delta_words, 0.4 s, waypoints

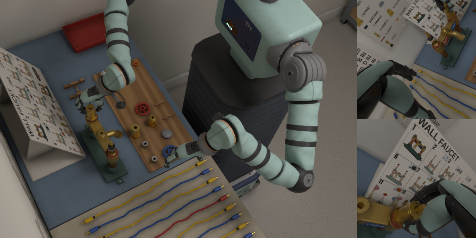R -163 1283 784, 0 100 0, -100 0 -8, 30, tips 11 18 104, 20 61 106, 4 61 106. L 129 1213 582, 0 100 0, 98 0 17, 81, tips 13 10 103, 18 -89 104, 3 -90 105. Base. Camera 1458, 8 86 51, 100 -9 0

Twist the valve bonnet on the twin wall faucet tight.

R down 11 tipaway 0 open 15t501492500i500507499m501508499 L right 0 B500500500
